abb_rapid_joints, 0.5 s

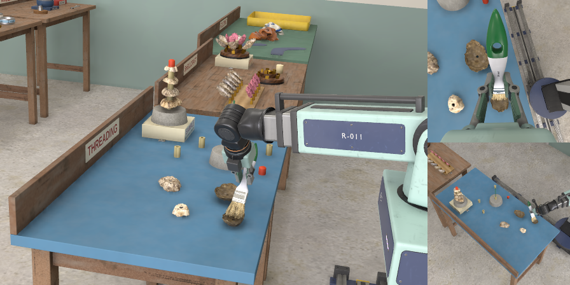R joints 23 80 20 20 -35 -75 -93, 478 -316 110, -11 -56 -82, -98 20 0, 19. Torso joints 696. Base. Camera 299 1162 730, 17 -93 -33, -98 -20 7
MoveAbsJ [22.6,79.8,19.6,19.6,-35.3,-75.2,-93.4], vmax, fine, tool0;
g_MoveTo 18.7;
Set_torso [695.9];
Set_base [0.0,0.0,0.0];

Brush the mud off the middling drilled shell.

MoveAbsJ [21.7,80.1,18.6,18.6,-35.3,-76.0,-92.9], vmax, fine, tool0;
g_MoveTo 0.1;
Set_base [0.0,-0.1,0.0];
